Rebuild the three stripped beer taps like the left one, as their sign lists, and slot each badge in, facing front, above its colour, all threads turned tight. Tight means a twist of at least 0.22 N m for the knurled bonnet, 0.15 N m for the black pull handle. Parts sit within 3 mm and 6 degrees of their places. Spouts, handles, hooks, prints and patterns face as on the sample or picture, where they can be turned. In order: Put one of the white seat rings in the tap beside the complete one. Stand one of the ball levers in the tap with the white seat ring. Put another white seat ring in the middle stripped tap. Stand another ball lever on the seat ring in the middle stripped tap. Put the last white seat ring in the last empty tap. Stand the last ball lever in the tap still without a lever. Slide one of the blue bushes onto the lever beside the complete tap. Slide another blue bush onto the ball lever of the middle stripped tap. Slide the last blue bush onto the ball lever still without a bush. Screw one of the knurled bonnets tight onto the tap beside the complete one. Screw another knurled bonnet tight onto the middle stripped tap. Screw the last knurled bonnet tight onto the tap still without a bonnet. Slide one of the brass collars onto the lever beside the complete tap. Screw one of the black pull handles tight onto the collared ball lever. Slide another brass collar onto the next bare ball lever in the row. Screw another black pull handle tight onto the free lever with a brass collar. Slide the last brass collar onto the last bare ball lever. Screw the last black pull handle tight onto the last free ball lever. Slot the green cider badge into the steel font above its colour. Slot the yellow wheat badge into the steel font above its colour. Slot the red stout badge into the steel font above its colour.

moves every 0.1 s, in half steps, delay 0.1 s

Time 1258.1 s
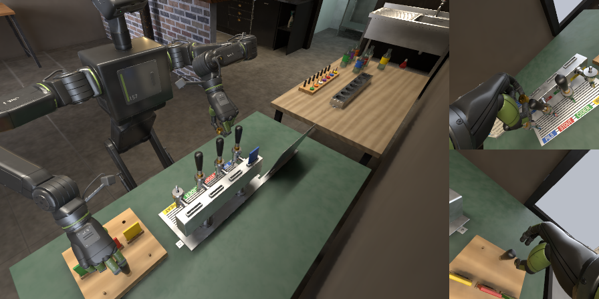C543 R430654308500600500571500430040t514519625i524575625m506574625r490540566l478539560e345588355 L499621395500600501441499581008t518470607i518438608m506455563r490457556l478459551e524579484

L426500428498508501500
L425500427498508501500
L428504427497508500500
L430508430499508498500
L434514435500508500500e443506430
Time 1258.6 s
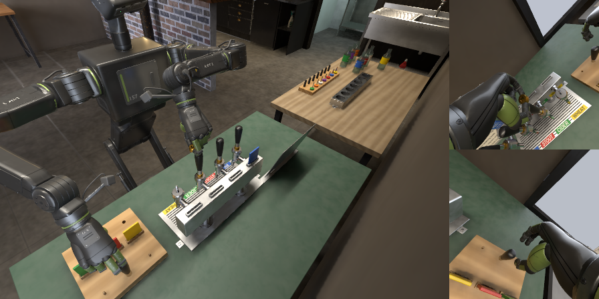C543 R430654308500600500571500430040t514519625i524575625m506574625r490540566l478539560e345588355 L479622374500600500447500585008t518470607i518438608m506455563r490457556l478459551e512578460

L442522446498506501500e448508444
L456534461498504501500
L473546475498504501500
L490554490497504500500
L498558501499504498500
